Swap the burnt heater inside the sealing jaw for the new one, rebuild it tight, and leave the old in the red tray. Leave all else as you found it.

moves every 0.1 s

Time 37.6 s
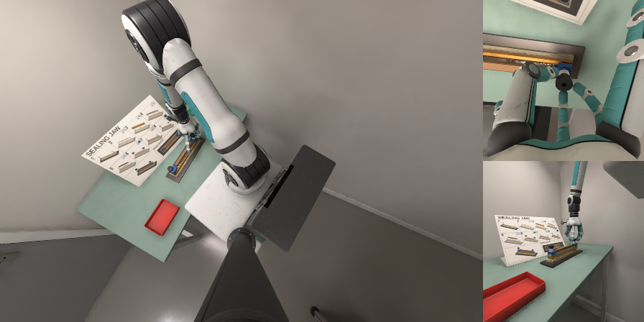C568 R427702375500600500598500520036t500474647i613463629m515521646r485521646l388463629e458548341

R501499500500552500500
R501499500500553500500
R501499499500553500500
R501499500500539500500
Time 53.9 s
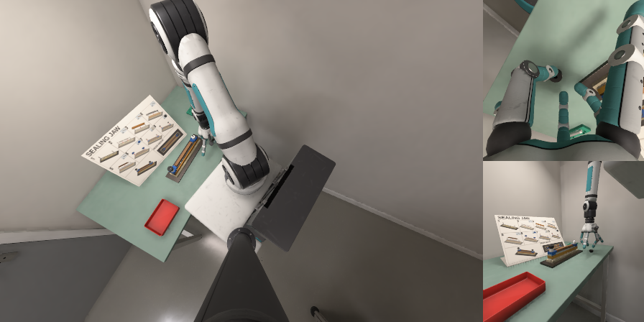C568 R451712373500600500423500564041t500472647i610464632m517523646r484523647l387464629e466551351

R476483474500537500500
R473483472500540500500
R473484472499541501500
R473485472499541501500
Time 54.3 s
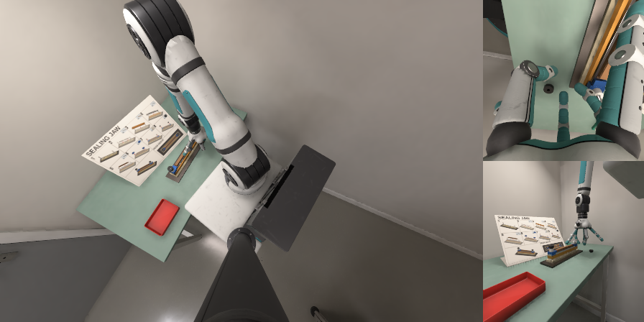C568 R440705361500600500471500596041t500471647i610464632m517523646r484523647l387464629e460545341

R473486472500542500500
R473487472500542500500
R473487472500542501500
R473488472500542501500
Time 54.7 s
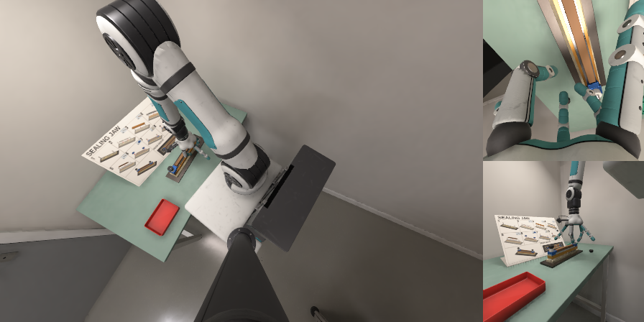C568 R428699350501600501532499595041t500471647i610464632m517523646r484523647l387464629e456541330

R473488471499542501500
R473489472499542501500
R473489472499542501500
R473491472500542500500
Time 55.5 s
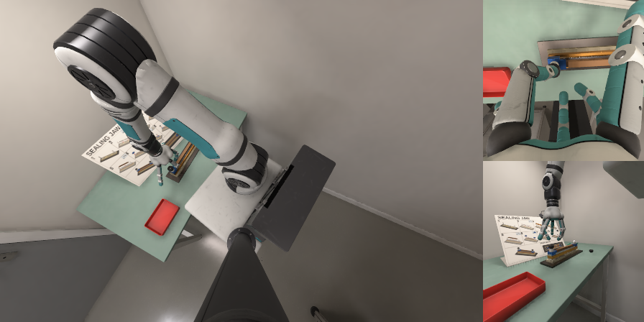C568 R404693327500600500600500507041t500471647i610464632m517523646r484523647l387464629e449539313

R488502487499521500500
R493503492500512500500
R498502497500505500500
R500500499
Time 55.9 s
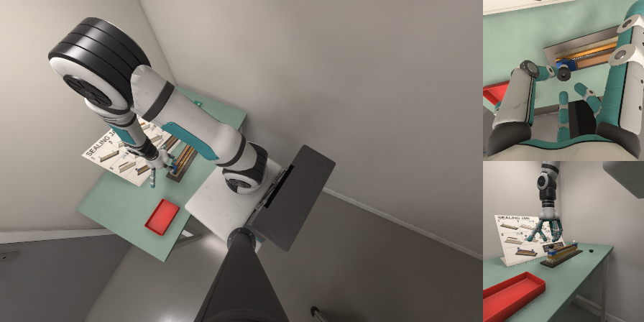C568 R402694324501600500600499490041t500471647i610464632m517523646r484523647l387464629e447541310

hold
R501499500500500501500
hold
hold
hold
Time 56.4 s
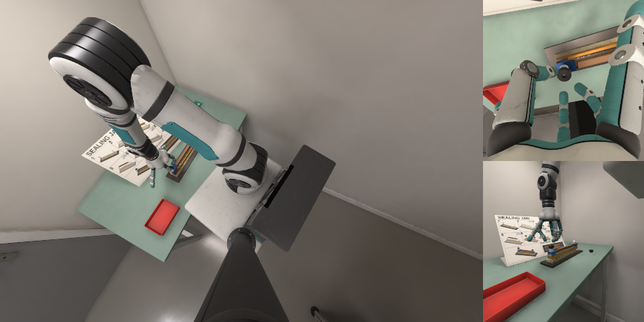C568 R401694324500600500600500490041t500471647i610464632m517523646r484523647l387464629e446541310

R502507501
R502515500
R502519500
R501517500
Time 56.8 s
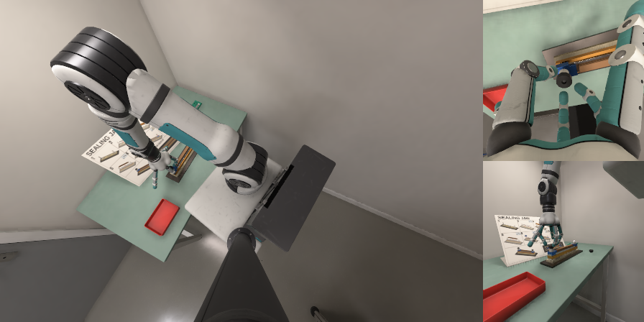C568 R401700324500600500600500490041t500471647i610464632m517523646r484523647l387464629e443544312

R502510500
R502503500
hold
hold
hold
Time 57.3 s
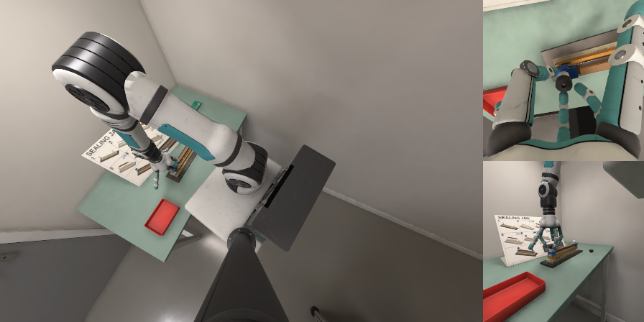C568 R402702324500600500600500490041t500471647i610464632m517523646r484523647l387464629e441546312

Rt500502500i503499497m499499500r501498500
R501499501500499500500t500505500m497496500r503496500
R502499500500498500500t500505500m495493500r503496500
R502499500500497500500t500505500m497496500r503496500
R501499500500492500500t500505500m497496500r503495500
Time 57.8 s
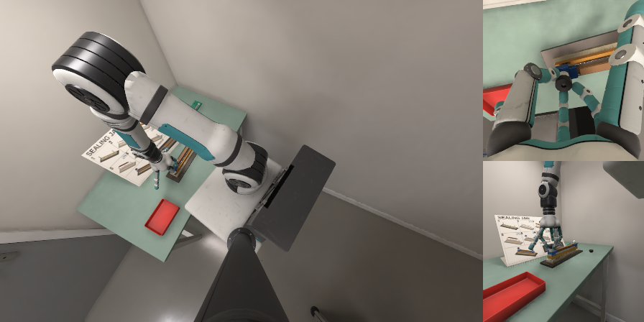C568 R402702324500600500600500493030t500477647i610464632m513518647r486519647l387464629e441546312

R501499501500484500500t500503500m499499500r501497500
R501499500500469500500t500505497i502499498m496495497r503496497l502500501
R501499500500455500500t500511493i499500501m493490494r507491494l506502505
R501499500500448500500t500518489i496501503m490485490r512487490l506502505
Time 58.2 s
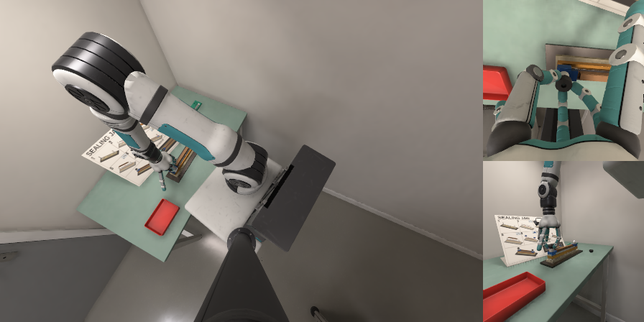C568 R402702324500600500594499535025t500481645i610464632m512517646r486516646l389464631e441546312

R501498501500447500500t500518489i494502505m490485490r513487490l506502505
R501498501499447500500i493502505m490485490r513487490l506502505
R501498501499447500500i494502505l506502505
R501498501500447501500i494502504l506502504
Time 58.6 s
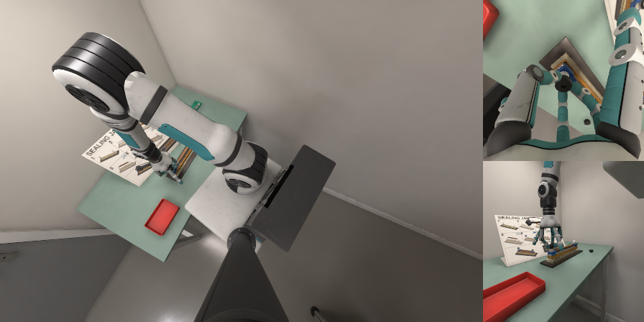C568 R402702324501600500542500591023t500481645i603466638m511516646r487515646l396467637e441546312

R501498501500447501500i494502504m489486491l506502504
R501498501500447500500i497501502l507502504
R501498501500447500500i496501502l507502504
R501498501500447500500i496501502l507502504
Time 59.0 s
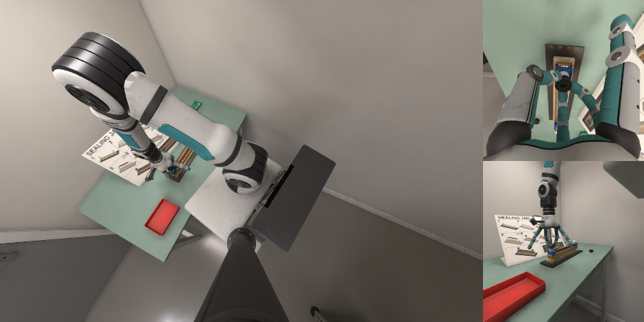C568 R402702324500600500465500594023t500481645i598468641m511515646r487515646l404469642e441546312

R501498501500447500500l507502503
R501498500500447500500i496502502r512488491
R501498500500447500500
R501498501500447500500
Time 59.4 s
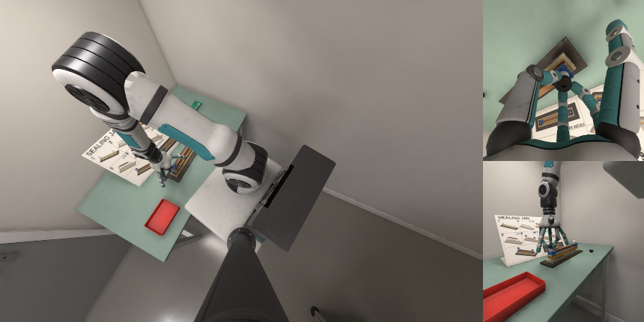C568 R402702324500600500409500542023t500481645i593470644m512515646r487515646l411471645e441546312

R501498501500447500500i497501501
R501498500500447500500
R501498500500447500500
R501498500500447500500
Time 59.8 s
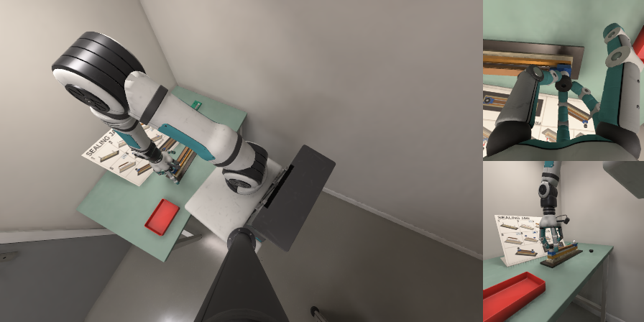C568 R402702324500600500406500466023t500481645i590471645m512515646r488515646l411471645e441546312

R501498500500447500500m488487490r512488491
R501498500500447500500
R501498500500447500500
R501498500500447500500
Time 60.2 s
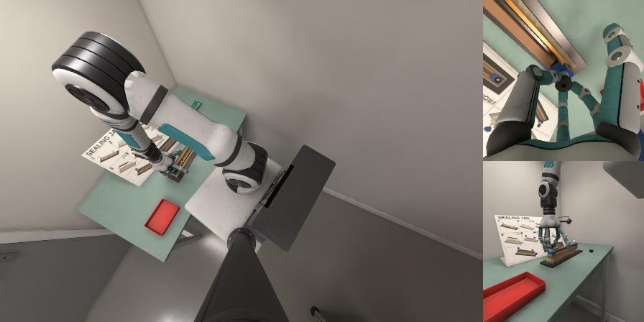C568 R402702324500600500457500410023t500481645i589471645m512516646r488515646l411471645e441546312

R501498500500447500500
R501498500500447500500
R501498500500447500500
R501498500500447501500
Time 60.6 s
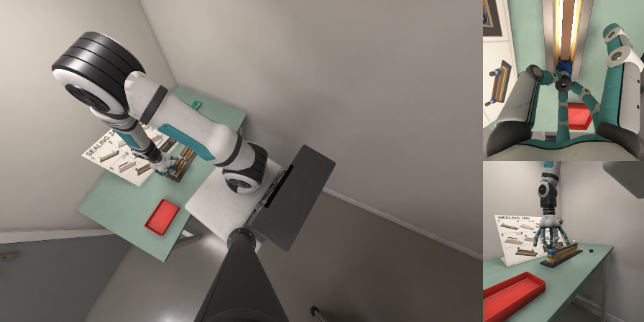C568 R402702324500600500533500406023t500481645i589471645m512516646r488515646l411471645e441546312

R501498500500447501500
R501498500500447500500t500517490m487486489
R501498500500460500500
R502498500500482500500
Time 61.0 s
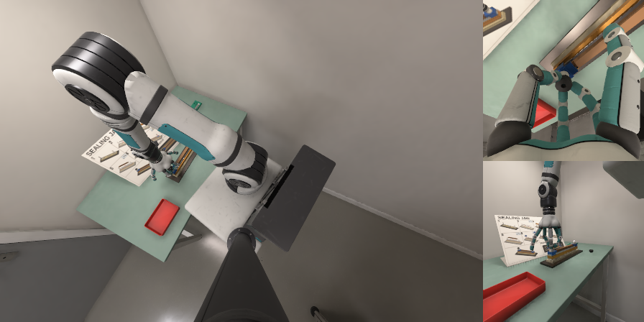C568 R402702323500600500587500450023t500481645i589471645m512516646r488516646l411471645e441546312

R502498500500496500500
Rt500511494i499500501m490491493r510493494l500500501
Rr509493495
Rt500505498m495496497r505497498
Rt500501500i500500499m500499500r500499500l501500500
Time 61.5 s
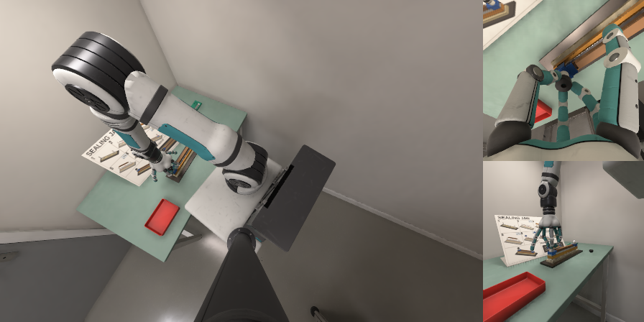C568 R402702323500600500588500453024t500480646i589471646m512516646r487516646l411471645e441546312

R501499500500502500500t500500499m501500500r500500499
R501499500500503500500t500500499i501500499r500500499l500500499
R501499501500506501500t500500499m500501499r500501499
R501499501500512501500t500498500i504499499m500502500r499502500l496499498
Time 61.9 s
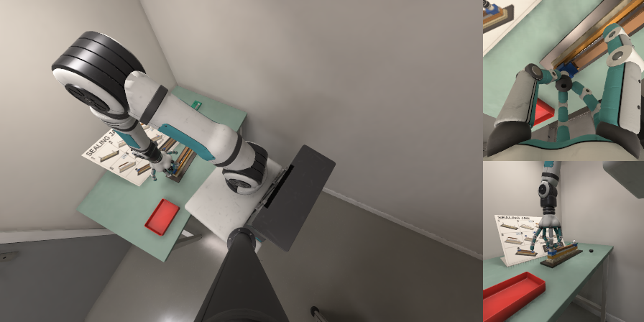C568 R402702324500600500585500447027t500479645i590471644m513517646r486518646l412471645e441546312

R502499500500525500500t500497500i503499499m501504500r498503500
R502499500500540500500m501503500
R501499500500549500500i505498497l494498497
R501499500500552500500t500498501i512496492m501501500l489496494
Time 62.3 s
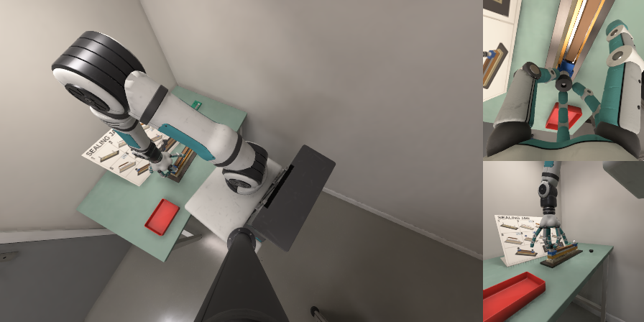C568 R402702324500600500540500409033t500476645i594469642m514520646r485520646l406469642e441546312

R501499500500553500500i513496492l487496492
R502499500500553500500t500498501i512496492r500501501l488496492
R502499500500553500500i509497493l489497492
R501499500500553500500i507498494l492498494
